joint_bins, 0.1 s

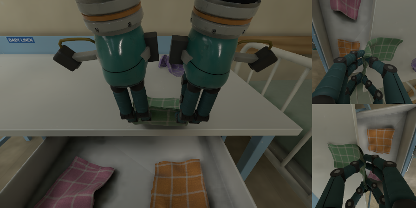R joints 87 46 -82 118 -112 76 95, 409 -55 898, 25 8 -97, -97 3 -25, 0, tips 0 -7 144, 12 6 146, -12 8 146. L joints 102 42 -97 117 -107 62 102, 407 28 902, 25 -10 -96, 97 3 25, 0, tips 0 10 147, 12 -6 148, -12 -6 148. Torso joints 484. Base. Head 0 34. Camera 197 0 1058, 83 0 -56, 0 -100 0

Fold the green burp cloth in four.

129 128 130 121 137 127 118 0 128 128 128 128 128 128 128 128 128 128 129 130 122 138 128 118 0 128 128 128 128 128 128 128 128 128 128 128 128 128 128 128
